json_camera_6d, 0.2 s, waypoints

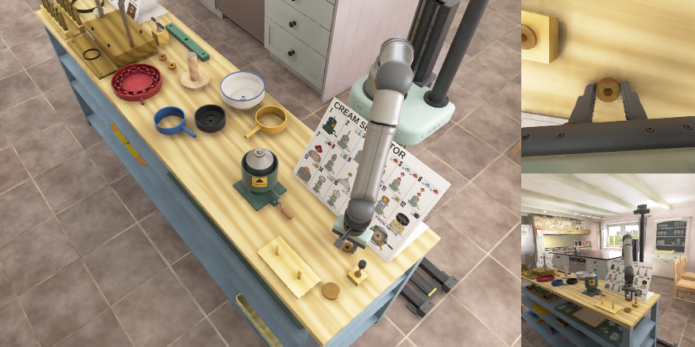R 278 233 1372, 0 60 80, -83 -45 33, 34. Base. Camera 2049, 0 -60 -80
{"arm": {"position": [0.278, 0.233, 1.372], "rotation": [-0.559, 0.660, -0.502, -0.829, -0.448, 0.334], "gripper": 0.034}, "base": [0.000, 0.000, 0.000]}

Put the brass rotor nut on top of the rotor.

{"arm": {"position": [0.278, 0.233, 1.373], "rotation": [-0.559, 0.660, -0.502, -0.829, -0.448, 0.334], "gripper": 0.000}, "base": [0.000, 0.000, 0.000]}
